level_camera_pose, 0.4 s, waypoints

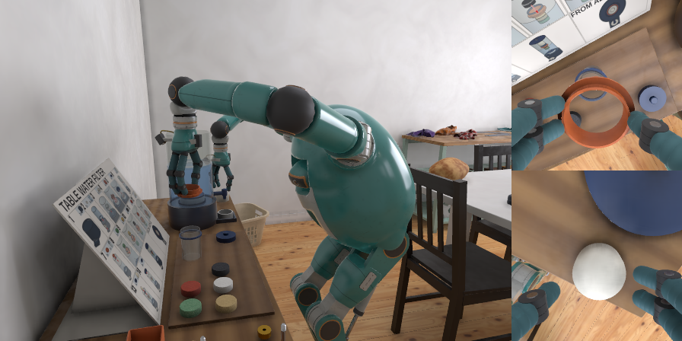R -147 374 1327, 0 100 0, -69 0 72, 63, tips 0 -41 146, 12 39 147, -12 39 147. L -179 227 819, -2 100 1, 32 0 95, 54, tips 0 35 145, 12 -35 147, -12 -36 147. Base. Camera 438, 0 23 97, 100 2 0
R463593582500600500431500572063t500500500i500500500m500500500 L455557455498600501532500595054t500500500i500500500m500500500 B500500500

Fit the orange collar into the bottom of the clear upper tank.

R463594582500600500431500572063 L450531482493600501509499600039t500490498i500509498m500509499
